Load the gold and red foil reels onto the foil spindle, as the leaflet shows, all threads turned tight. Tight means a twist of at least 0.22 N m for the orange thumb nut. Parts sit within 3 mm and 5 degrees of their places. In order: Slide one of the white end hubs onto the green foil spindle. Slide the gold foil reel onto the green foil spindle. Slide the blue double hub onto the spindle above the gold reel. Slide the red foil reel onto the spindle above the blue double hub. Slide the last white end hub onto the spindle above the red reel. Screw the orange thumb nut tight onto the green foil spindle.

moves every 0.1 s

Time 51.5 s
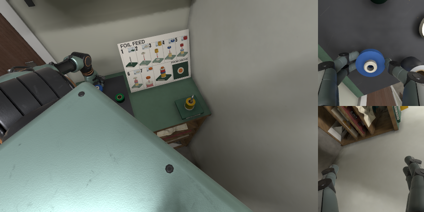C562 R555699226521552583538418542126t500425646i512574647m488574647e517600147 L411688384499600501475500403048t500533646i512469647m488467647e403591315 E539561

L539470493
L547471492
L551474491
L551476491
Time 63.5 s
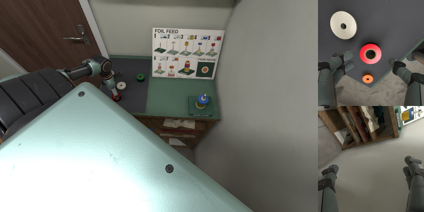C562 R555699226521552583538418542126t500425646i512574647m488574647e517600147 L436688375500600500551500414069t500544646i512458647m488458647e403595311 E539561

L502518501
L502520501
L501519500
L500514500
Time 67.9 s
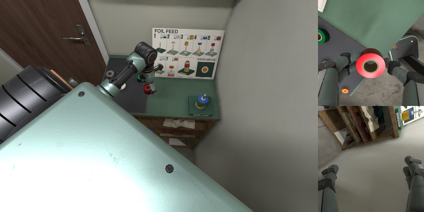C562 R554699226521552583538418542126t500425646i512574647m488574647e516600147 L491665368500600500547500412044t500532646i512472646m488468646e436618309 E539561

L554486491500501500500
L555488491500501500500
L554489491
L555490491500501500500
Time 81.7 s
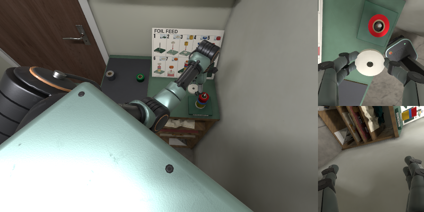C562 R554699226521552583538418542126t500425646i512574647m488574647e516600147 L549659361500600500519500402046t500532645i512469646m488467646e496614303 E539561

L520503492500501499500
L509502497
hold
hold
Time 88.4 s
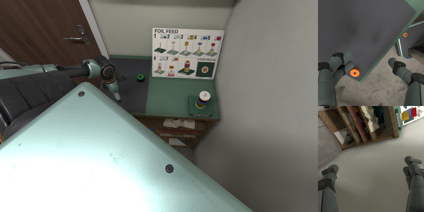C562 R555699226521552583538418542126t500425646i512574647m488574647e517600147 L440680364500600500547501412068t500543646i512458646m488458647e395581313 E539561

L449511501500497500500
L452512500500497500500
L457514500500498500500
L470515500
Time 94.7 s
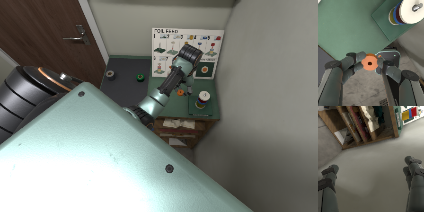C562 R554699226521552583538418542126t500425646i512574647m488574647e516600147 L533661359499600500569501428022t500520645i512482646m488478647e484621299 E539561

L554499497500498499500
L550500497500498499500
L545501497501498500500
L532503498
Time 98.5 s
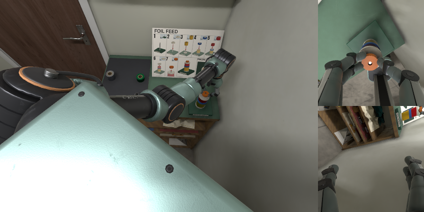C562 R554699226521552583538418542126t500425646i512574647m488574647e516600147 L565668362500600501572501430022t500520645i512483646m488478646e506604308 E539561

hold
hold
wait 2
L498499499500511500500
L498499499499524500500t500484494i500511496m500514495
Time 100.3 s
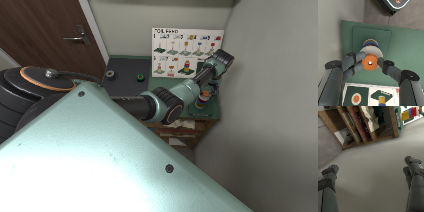C562 R554699227521552583538418542126t500425646i512574647m488574647e516600148 L564669361500600499401500512022t500520645i512483646m488479646e505605308 E539561

L500499505501557500500
L501499504501559499500
L502499504500558499500
L502499504500558499500
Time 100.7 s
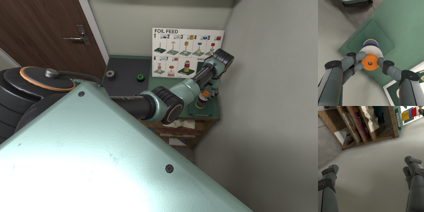C562 R554699227521552583538418542126t500425646i512574647m488574647e516600148 L563669361499600499443500582022t500520645i512483646m488479646e506605308 E539561

L503499503501558499500
L503499502501559499500
L504499501500558499500
L504499500500554499500
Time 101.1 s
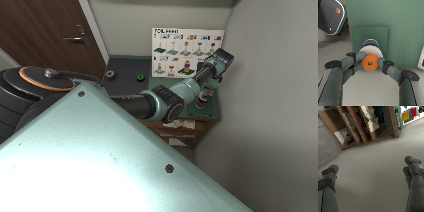C562 R554699226521552583538418542126t500425646i512574647m488574647e516600147 L564669362499600499524501597022t500520645i512483646m488479646e506604309 E539561

L503499499500536499500
hold
hold
hold
L503499498t500492497i500506498m500508498
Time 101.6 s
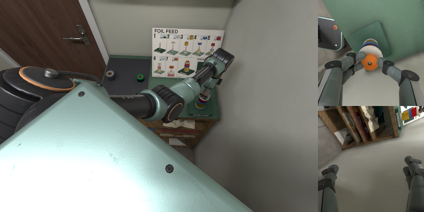C562 R554699226521552583538418542126t500425646i512574647m488574647e516600147 L564669362500600499553501584022t500520645i512483646m488478646e506604308 E539561

L503499497501498499500t500499500i500501500m500501500
L504499497501491499500t500501500i500499500m500499500
L504499497501481499500t500503500i500497500m500497500
L503499497500464499500t500503500i500496500m500496500
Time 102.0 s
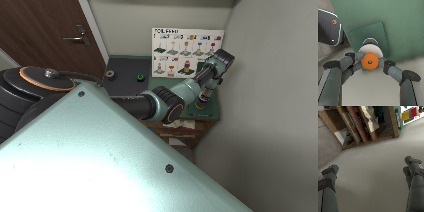C562 R554699226521552583538418542126t500425646i512574647m488574647e516600147 L564669361500600501536499593028t500523646i512479647m488476647e506604308 E539561

L502498498500449499500t500506500i500493500m500494500
L500498499500443499500t500506500i500493500m500497500
L499499500500443500500t500504500m500499500
L498499499500441500500i500498500
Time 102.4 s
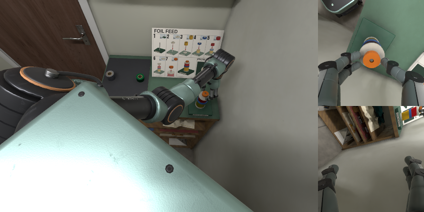C562 R554699226521552583538418542126t500425646i512574647m488574647e516600147 L564669361500600501455500589039t500529646i512472647m488472647e505605307 E539561

L498498500500441499500
L498499499500443499500
L499499499499442500500
L499499498499441500500
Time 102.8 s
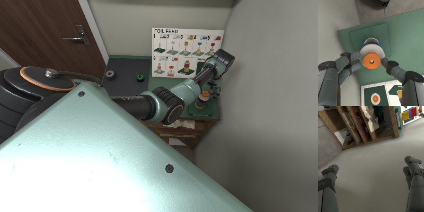C562 R554699226521552583538418542126t500425646i512574647m488574647e516600147 L564668361500600500403500524039t500529646i512472647m488472647e505605307 E539561

L499499499500442500500
L499499499500443499500
L499499499500443499500
L499499499500442500500
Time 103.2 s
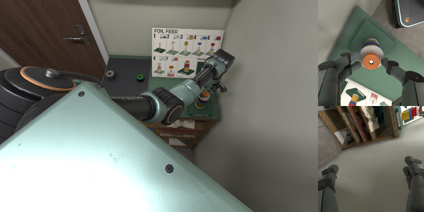C562 R554699226521552583538418542126t500425646i512574647m488574647e516600147 L564669361500600500418501443039t500529646i512472647m488472647e505605307 E539561

L499499499500443500500
L500499499500441499500
L500499499500442499500
L500499499500443500500
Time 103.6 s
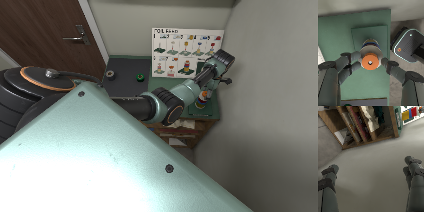C562 R554699226521552583538418542126t500425646i512574647m488574647e516600147 L564669360501600501490501401039t500529646i512472647m488472647e505605307 E539561

L500499499500442500500
L499499500500442499500
L499499500500442499500
L499499500500442500500
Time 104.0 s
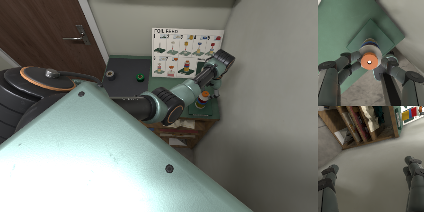C562 R554699226521552583538418542126t500425646i512574647m488574647e516600147 L565669361500600501568500427039t500529646i512472647m488472647e505605307 E539561

L500498500500442500500
L500499500500442499500
L499499499500442499500
L498499499499442500500
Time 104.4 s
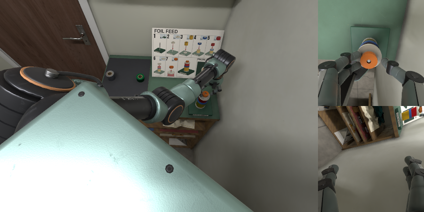C562 R554699226521552583538418542126t500425646i512574647m488574647e516600147 L565669361500600501600499503039t500529646i512472647m488472647e505605307 E539561

L499499500499446500500
L499499500500465500500
hold
L499499499500498500500
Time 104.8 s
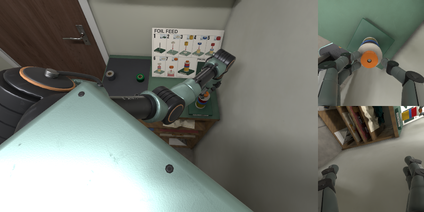C562 R554699226521552583538418542126t500425646i512574647m488574647e516600147 L565669361500600500590500544039t500529646i512472647m488472647e506604307 E539561

hold
hold
L498499500t500496500i500505500m500504500
L497499500500501500500t500495500i500506500m500505500
L497499500500502500500t500495500i500506500m500505500
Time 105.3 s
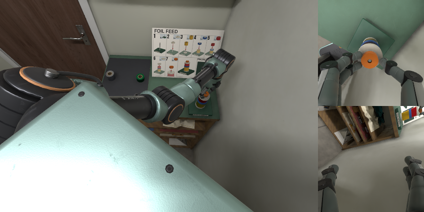C562 R554699226521552583538418542126t500425646i512574647m488574647e516600147 L564669361500600500590500543032t500525646i512476647m488476647e506604308 E539561

L497499500500505500500t500495500i500506500m500505500
L498499500500513500500t500495500i500506500m500505500
L498499500500524500500t500498500i500506500m500501500
L499499500500538500500t500496499i500503499m500503499
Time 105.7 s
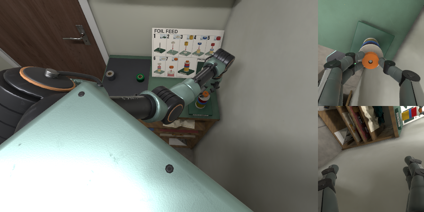C562 R554699226521552583538418542126t500425646i512574647m488574647e516600147 L564668361500600500598500518026t500523646i512481648m488478647e505605308 E539561

L499500499500551500500t500490496i500507497m500508497
L499500498500556500500t500483494i500511496m500512496
L498499498500556500500t500487495i500508497m500510497
L498499498500557500500t500487495i500508497
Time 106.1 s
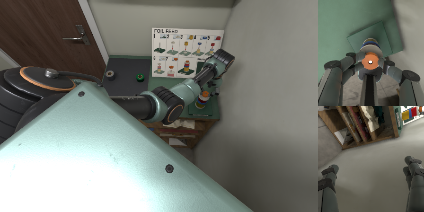C562 R554699226521552583538418542126t500425646i512574647m488574647e515600147 L564669361500600500580500440024t500521645i512482647m488479646e505605307 E539561

L498499498500558500500t500485494i500510496m500511496
L497499499500556500500t500484494i500511496m500513496
L497499499500556500500t500483494i500512496
L497499499500558500500
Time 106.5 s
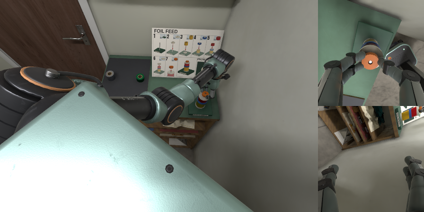C562 R554699226521552583538418542126t500425646i512574647m488574647e515600147 L564669361500600500508500400023t500521645i512482646m488479646e505605307 E539561

L497499500500557500500
L497499500500557500500
L497499501500556500500
L497499501500557500500
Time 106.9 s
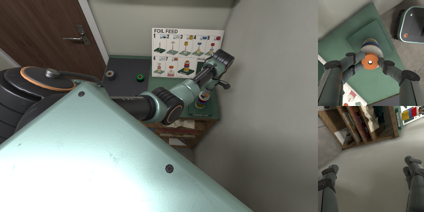C562 R554699226521552583538418542126t500425646i512574647m488574647e515600147 L564669361500600500431500427023t500521645i512482646m488479646e505605307 E539561

L497499501501557500500
L497499502501558500500
L498499502500558500500
L498499502500558500500
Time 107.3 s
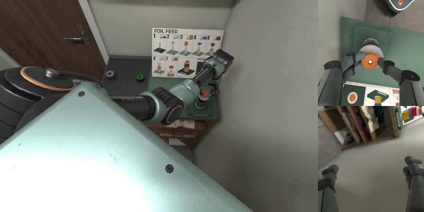C562 R554699227521552583538418542126t500425646i512574647m488574647e516600148 L563669361500600500400500503023t500521645i512482646m488479646e505605307 E539561

L499499502500557500500
L499499502501557500500
L499499502501557500500
L500499501500557500500
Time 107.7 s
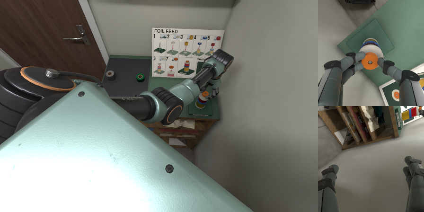C562 R554699226521552583538418542126t500425646i512574647m488574647e516600148 L563669361500600500436500577023t500520645i512482646m488479646e505605307 E539561

L500499501500558500500
L500499501500557500500
L500499500501557500500
L500499500501557500500
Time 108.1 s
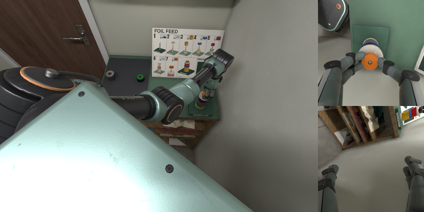C562 R554699226521552583538418542126t500425646i512574647m488574647e516600147 L564669361500600500516500599023t500520645i512482646m488479646e505605308 E539561

L500499500500553500500
L500499499500533500500
L500499499500513500500t500489496i500508498m500510497
hold
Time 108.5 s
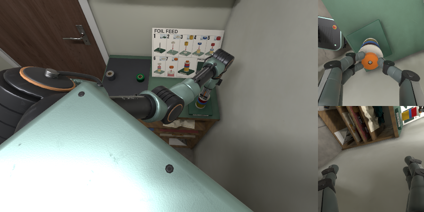C562 R554699226521552583538418542126t500425646i512574647m488574647e516600147 L564669361500600500554500584023t500521645i512481647m488479646e505605308 E539561

hold
Lt500491497i500506498m500508498
L500499499500498500500t500497499i500502499m500503499
L500499499500491500500t500501500i500499500m500499500
L500499498500481499500t500502500i500498500m500498500
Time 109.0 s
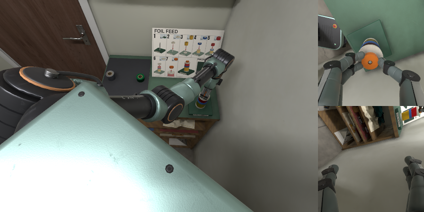C562 R554699226521552583538418542126t500425646i512574647m488574647e516600147 L564669361500600500549500587026t500522645i512480647m488478647e505604308 E539561

L500499498500465499500t500503500i500497500m500497500
L499499499500451500500t500504500i500496500m500496500
L499499500500444500500t500505500i500493500
L499499500500442500500
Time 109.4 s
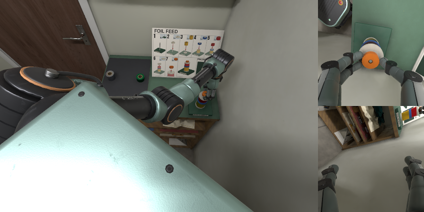C562 R554699226521552583538418542126t500425646i512574647m488574647e516600147 L564669361501600500486500599034t500526646i512476647m488474647e505605308 E539561

L498499499500442500500i500497500
L498499499500441500500
L498499499500442500500
L499499499500442500500
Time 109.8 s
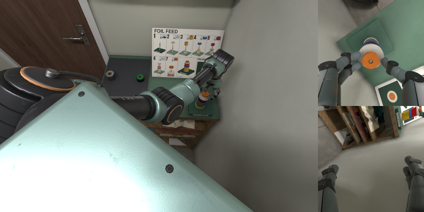C562 R554699226521552583538418542126t500425646i512574647m488574647e516600147 L564669361500600500416500554039t500528646i512472647m488473647e505605307 E539561

L499499499500442500500
L499499499500443499500
L499499499500443499500
L499499499500441500500
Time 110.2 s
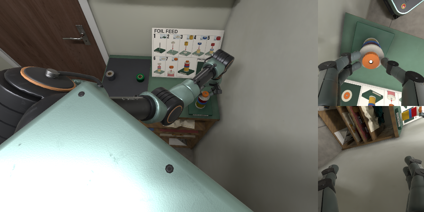C562 R554699226521552583538418542126t500425646i512574647m488574647e516600147 L564669361500600500404501471039t500528646i512472647m488473647e505605307 E539561

L499499499500443500500
L499499498500443499500
L499499498500441499500
L500499499499443500500
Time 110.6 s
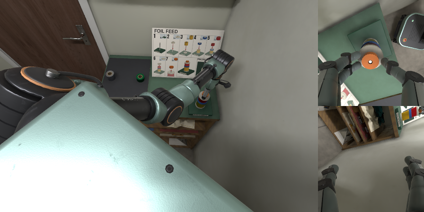C562 R554699226521552583538418542126t500425646i512574647m488574647e516600147 L564669360500600501459501409039t500528646i512472647m488473647e505605307 E539561

L500499500499443500500
L499499500500442500500
L499499500500442500500
L500499499500441500500
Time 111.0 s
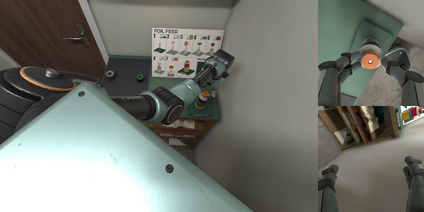C562 R554699226521552583538418542126t500425646i512574647m488574647e516600147 L564669361500600500542500409039t500528646i512472647m488473647e505605307 E539561

L500498500500442500500
L499499500500442500500
L499499500500441500500
L499499500500442500500
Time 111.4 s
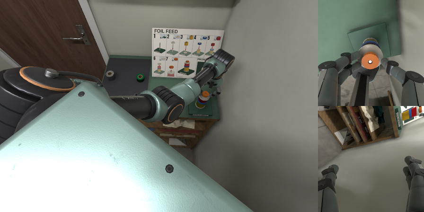C562 R554699226521552583538418542126t500425646i512574647m488574647e516600147 L564669361500600500596500473039t500528646i512472647m488473647e505604308 E539561

L499499500501443500500
L499499500501447500500
L499499499500466500500
hold
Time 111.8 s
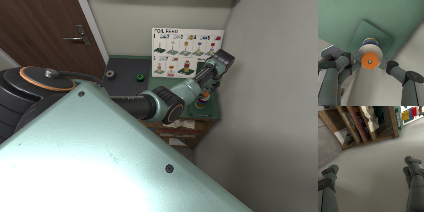C562 R554699226521552583538418542126t500425646i512574647m488574647e516600147 L564669361500600500591500542039t500528646i512472647m488473647e505604308 E539561

hold
hold
Lt500495500i500506500m500505500
L498499499500501499500
L498499499500502499500t500495500i500506500m500505500
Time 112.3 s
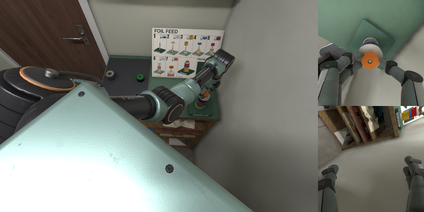C562 R554699226521552583538418542126t500425646i512574647m488574647e516600147 L564669361500600500590500543032t500525646i512476647m488476647e505605307 E539561

L499499500500504500500t500495500i500506500m500506500
L499499500500513500500t500495500i500506500m500505500
L499499499500524500500t500499500i500502500m500501500
L499499499500538500500t500493498i500506498m500506498
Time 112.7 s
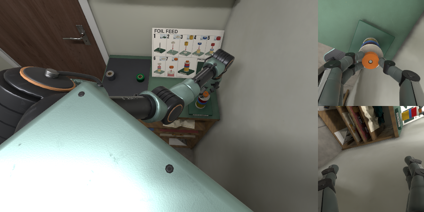C562 R554699226521552583538418542126t500425646i512574647m488574647e516600147 L564669361500600500597500525026t500523646i512480648m488479647e505605308 E539561

L499499499500551500500t500486495i500510496m500510496
L499499499500556500500t500487495
L499499499501557500500t500486495i500510497m500511497
L499498499501558499500
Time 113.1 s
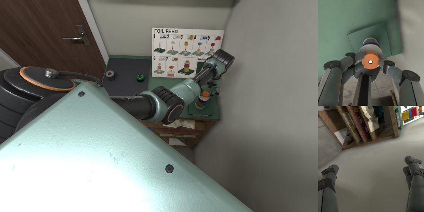C562 R554699226521552583538418542126t500425646i512574647m488574647e516600147 L564669361500600500586500449024t500521645i512481647m488480647e505605307 E539561

L499498499500557499500
L499499499500557500500t500485495i500512496m500512496
L499499499500558500500t500487496i500510497m500511497
L498499499500558500500
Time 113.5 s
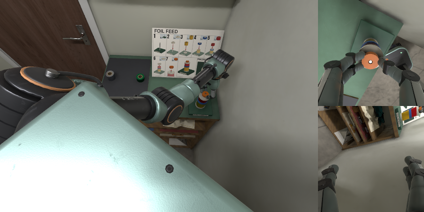C562 R554699226521552583538418542126t500425646i512574647m488574647e516600147 L564669361500600500519500402024t500521646i512481647m488480647e505605307 E539561

L498499499500557500500t500486495i500511496m500512496
L498499500501557500500t500485494i500512496m500513496
L498499500500557500500t500483493i500513495m500514495
L498499500500557500500t500482493i500514495
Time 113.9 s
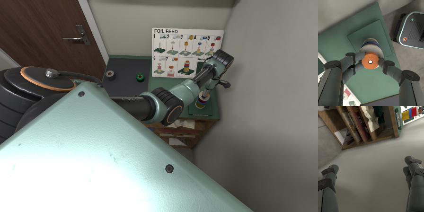C562 R554699226521552583538418542126t500425646i512574647m488574647e516600147 L564669361500600500439500421023t500521645i512481647m488480647e505605307 E539561

L499499500500557500500m500515495
L499499500500557500500
L499498500500557500500
L499498500500558500500t500485494i500512496m500513496
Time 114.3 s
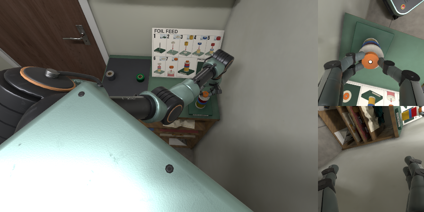C562 R554699226521552583538418542126t500425646i512574647m488574647e516600147 L564669361500600500400500492023t500521645i512481647m488480647e505605307 E539561

L499499500500559500500t500487495i500510496m500511496
L499499500500558499500t500486495i500511496m500512496
L499499500501558499500t500484494i500512496m500513496
L499499500501558500500t500486494i500511496m500512496
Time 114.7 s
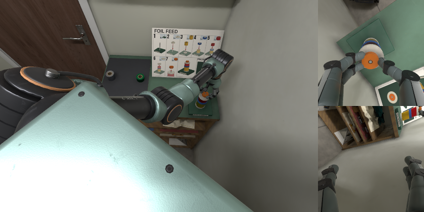C562 R554699226521552583538418542126t500425646i512574647m488574647e516600147 L564669361501600500429501570024t500521645i512481647m488480647e505605307 E539561

L499499500500557500500t500484494i500513496m500513496
L499499500500557500500t500482493i500514495m500515495
L499498500501558500500
L500498499501557500500
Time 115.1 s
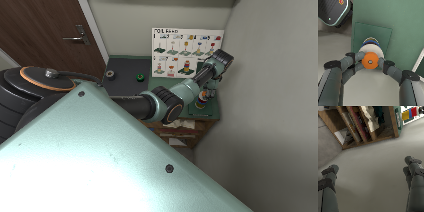C562 R554699226521552583538418542126t500425646i512574647m488574647e516600147 L564669361501600500505500600023t500521645i512481647m488480647e505605308 E539561

L500499499500554500500
L499499500500534500500
L499498500t500485495i500512496m500513496
Lt500488496i500510497m500511497
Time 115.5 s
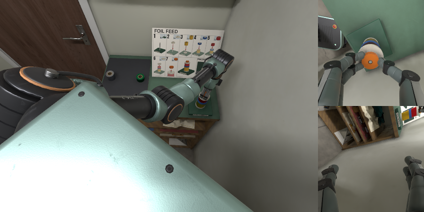C562 R554699226521552583538418542126t500425646i512574647m488574647e516600147 L564669361500600500553500585023t500521645i512481647m488480647e505605308 E539561

hold
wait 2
Lt500494498i500505498m500506498
L499499499501498500500t500501500i500501500m500501500
L499498499501491500500t500502500i500499500m500499500
